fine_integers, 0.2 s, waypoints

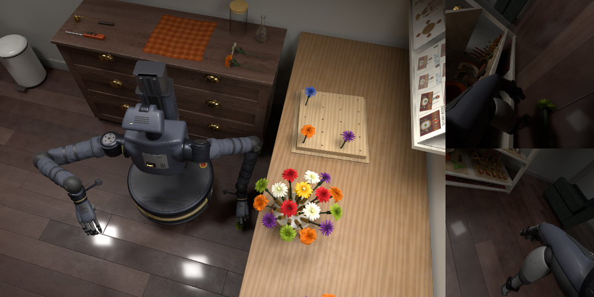R 442 -221 590, 0 -1 -100, 87 49 0, 96, tips 15 -12 123, 21 106 124, 4 106 125, -13 107 122, -28 104 102. L 195 461 94, 27 21 -94, -96 7 -26, 29, tips 15 -24 124, 24 -68 125, 7 -68 125, -10 -40 66, -21 -39 59. Base. Camera 932 438 2076, -53 -6 -84, -10 100 -1
44203,-22051,58996,15776,27123,-83,9600,1496,-1207,12305,2110,10566,12423,396,10634,12532,-1253,10670,12162,-2814,10437,10222,19502,46086,9395,-19337,20127,-481,2944,1537,-2389,12410,2367,-6841,12523,667,-6826,12511,-953,-4017,6572,-2106,-3857,5926,0,0,0

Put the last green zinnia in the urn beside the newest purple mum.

44196,-22061,58986,15659,27198,-70,9600,1492,-1200,12307,2112,10562,12425,393,10631,12533,-1256,10666,12164,-2816,10434,10224,17964,46174,8837,-27211,12505,-984,2766,1525,-2508,12464,2368,-6713,12474,613,-6876,12561,-956,-4022,6565,-2042,-3869,5852,1,0,-1
